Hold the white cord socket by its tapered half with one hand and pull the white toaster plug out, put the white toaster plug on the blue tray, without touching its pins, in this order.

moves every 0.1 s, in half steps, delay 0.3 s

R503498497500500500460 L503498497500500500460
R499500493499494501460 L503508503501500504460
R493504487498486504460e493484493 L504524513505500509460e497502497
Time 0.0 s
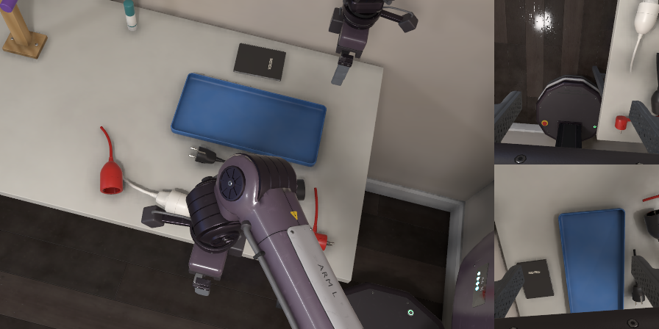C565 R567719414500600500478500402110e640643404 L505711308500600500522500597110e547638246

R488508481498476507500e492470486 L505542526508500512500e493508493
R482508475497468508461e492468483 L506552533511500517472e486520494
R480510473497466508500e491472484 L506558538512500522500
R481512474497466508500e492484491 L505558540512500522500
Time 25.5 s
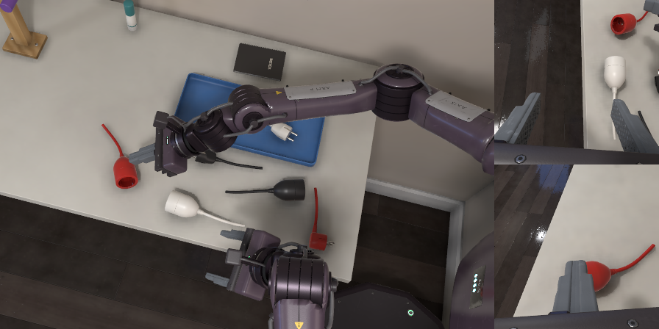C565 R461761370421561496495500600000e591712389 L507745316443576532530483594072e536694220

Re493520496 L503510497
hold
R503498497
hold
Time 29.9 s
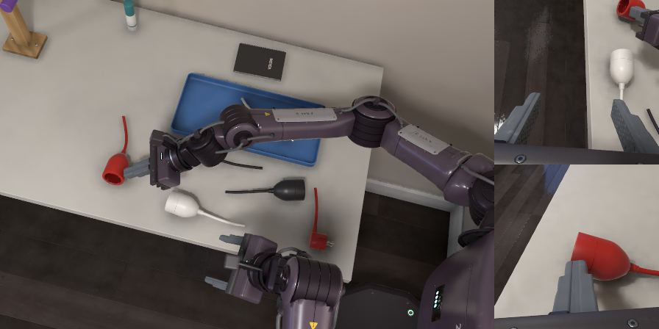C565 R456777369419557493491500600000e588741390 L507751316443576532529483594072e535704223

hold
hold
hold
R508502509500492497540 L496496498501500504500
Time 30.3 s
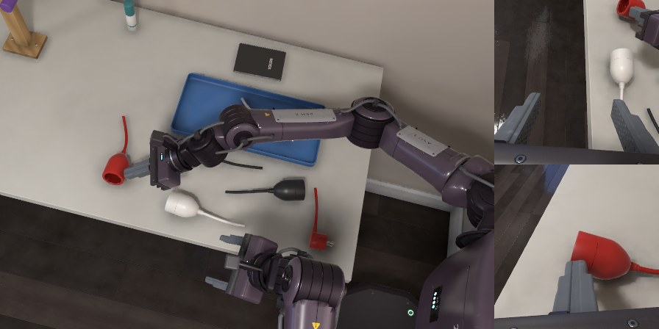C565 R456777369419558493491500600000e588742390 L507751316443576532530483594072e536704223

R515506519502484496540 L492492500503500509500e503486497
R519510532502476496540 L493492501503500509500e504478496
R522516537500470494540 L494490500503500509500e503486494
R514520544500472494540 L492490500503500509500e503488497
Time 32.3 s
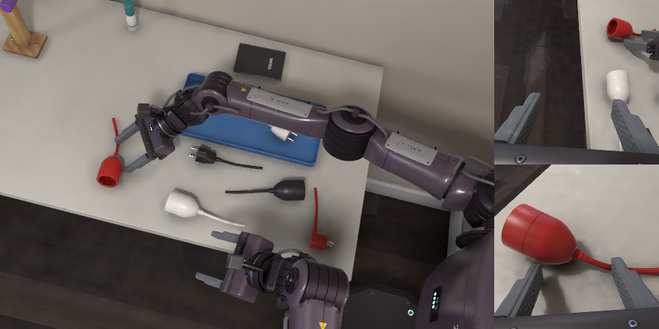C565 R451786384427561471464501593070e572730377 L503748317433566534532484593072e537697221

hold
R516486499500500500487
R524476502499504499500
R523478503489514494500
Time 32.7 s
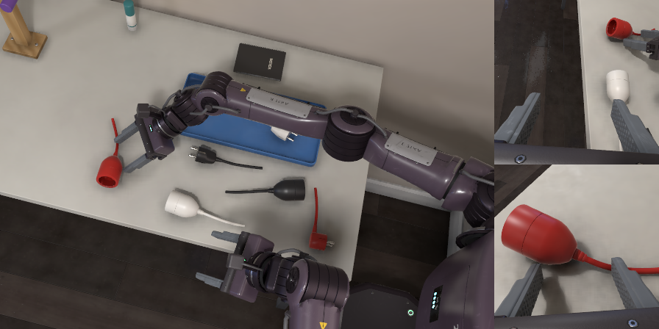C565 R451786384427561471464501593070e572730376 L503748317433566534532484593072e537697221

R516482499479522492500
R510486496478526491500
R509488497476526489500
R507486496476526489500
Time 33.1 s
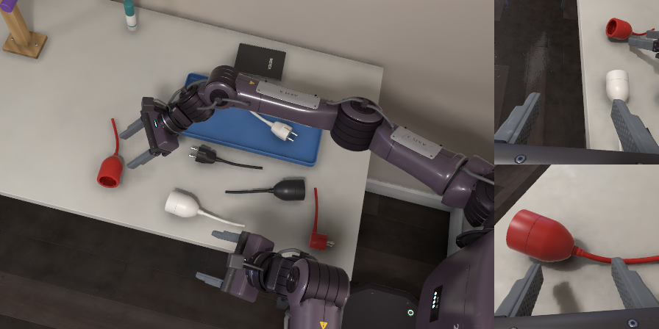C565 R454782385426562473473510596060e578733384 L503748317433566534532484593072e537697221

R507486493478526491500
R509488492478526491500
R506488492476526489500
R503486492476526489500
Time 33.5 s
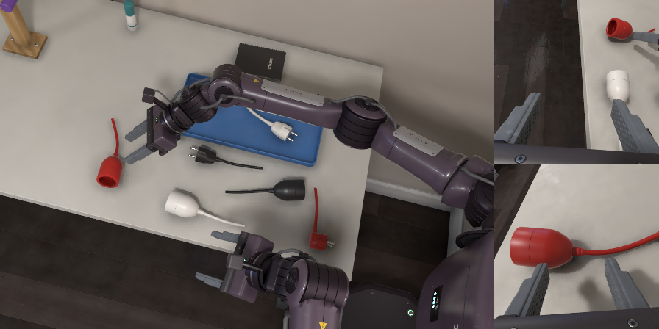C565 R455780385426564477495528596057e580735386 L503748317433566534532484593072e537697221

R502488490476526489500
R502490487478528491500
R500490486478528491500
R502490487476526489500
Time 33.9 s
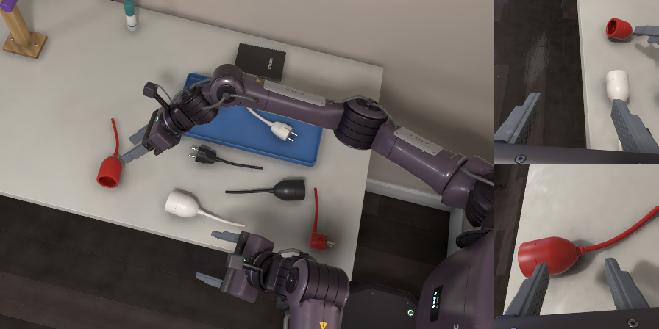C565 R456777384428566480517545588057e580736385 L503748317433566534532484593072e537697221

R500490489476526489500
R500492489478526491500
R500492486478526491500
R502492487478526488500
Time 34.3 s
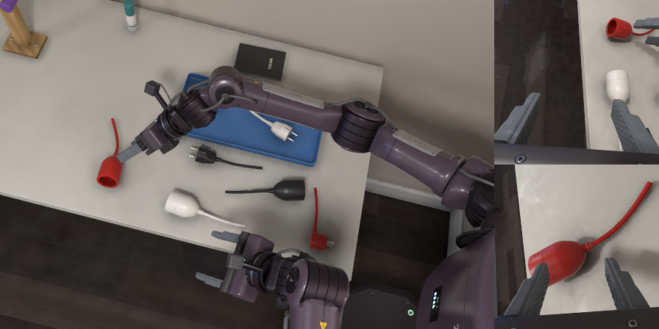C565 R455776382429569483539557572057e579736383 L503748317433566534532484593072e537697221

R502490487478526488500
R500490486476526489500
R499490487478526491500
R500492486478526491500
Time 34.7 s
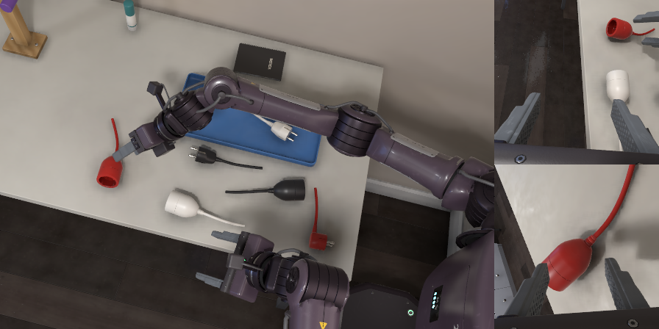C565 R455774379432572485557564551057e576735380 L503748317433566534532484593072e537697221

R502494487476528489500
R500494486476528489500
R498494486478526491500
R498496486478526491500
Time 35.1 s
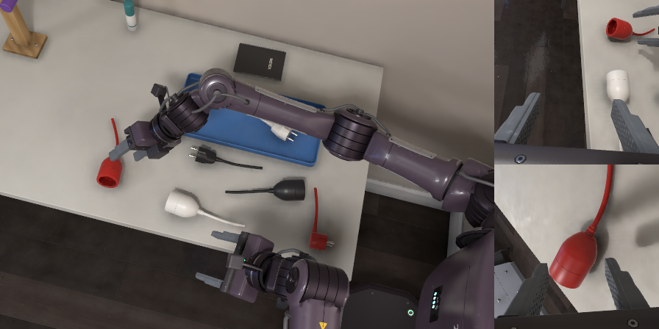C565 R454773377435575485570566526057e573734377 L503748317433566534532484593072e537697221

R498498486478526488500
R498496486476526489500
R499496484478526491500
R500498489483520491500
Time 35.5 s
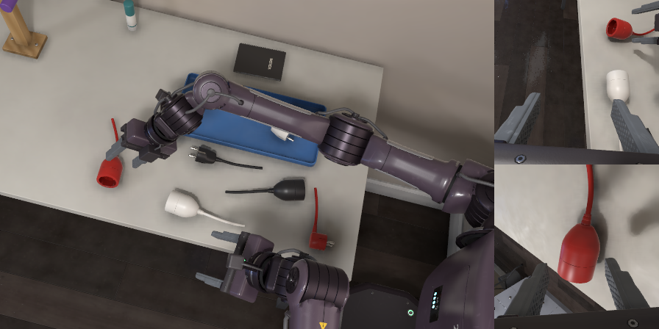C565 R453773374439577485578562498057e569730372 L503748317433566534532484593072e537697221

R503498492489514494500
R504498493
hold
hold
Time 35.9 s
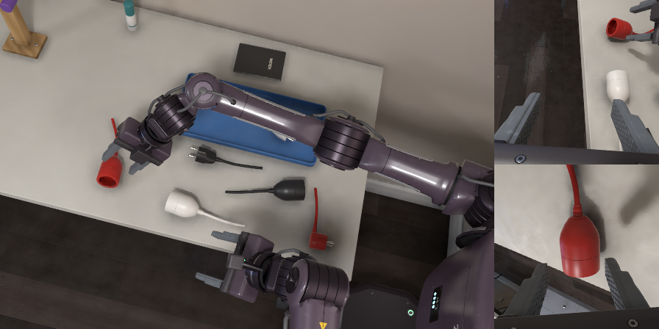C565 R452773372441579484581555478057e567725368 L503748317433566534532484593072e537697221

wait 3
R510498499
R511498497
hold
hold
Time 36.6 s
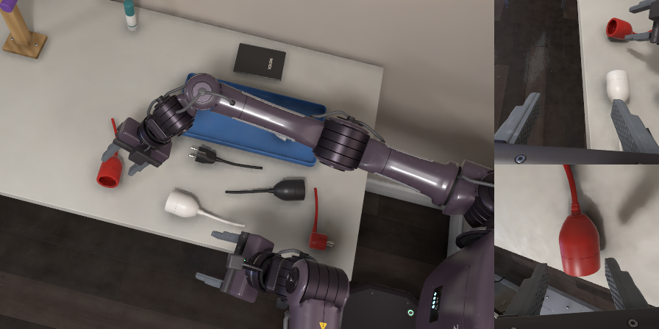C565 R452773372441579484580555477057e567726368 L503748317433566534532484593072e537697221

hold
R500504492504504499500
R495512489510508496500
R489522486517512492500
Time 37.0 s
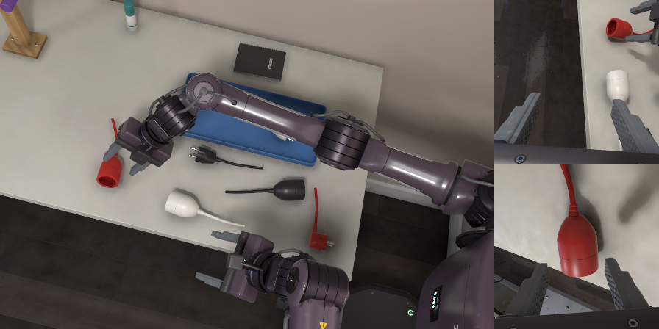C565 R452773372441579484580555477057e567727369 L503748317433566534532484593072e537697221

R486526485520514492500e479486451
R486526488517510495500e480490456
R487524495510506496500e483488459
R493518498504504499500e488486467
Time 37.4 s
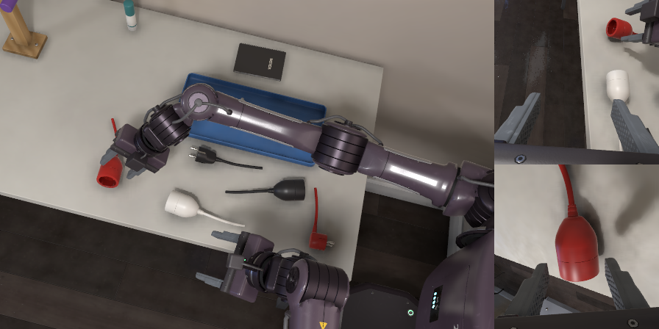C565 R449777370444583495581554477057e564725362 L503748317433566534532484593072e537697221

R499516496e493494479
R503510497e497504491
R506506497500500500500e500512497
hold
